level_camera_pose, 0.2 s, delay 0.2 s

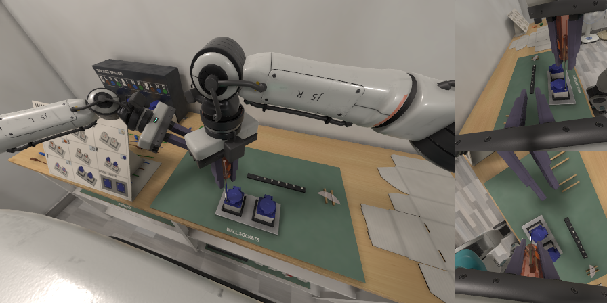R -5 331 210, 2 100 1, 83 -2 55, 25. L -67 330 322, 83 55 0, -12 19 -97, 20. Base. Camera 546, 0 74 68, 100 0 0
R499583302502600501583498555025 L483582331583555500488519403020 B500500500

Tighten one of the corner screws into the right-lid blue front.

R499584302501600501592499461000 L483583331
